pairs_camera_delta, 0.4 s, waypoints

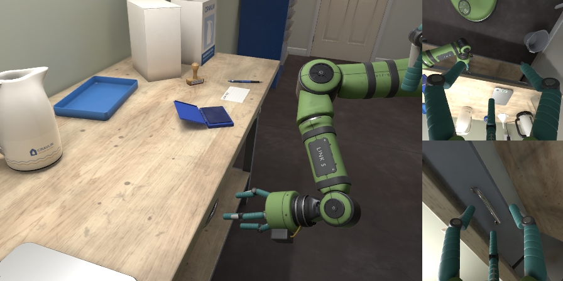R 61 167 733, -80 15 58, 41 84 34, 70. L 249 -43 303, -4 85 52, 39 49 -78, 102. Camera 594, 4 -85 -52

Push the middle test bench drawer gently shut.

R: position x=+19 y=+5 z=-4 rotation rx=+0.1 ry=+0.1 rz=+0.1 | L: position x=+0 y=+0 z=+0
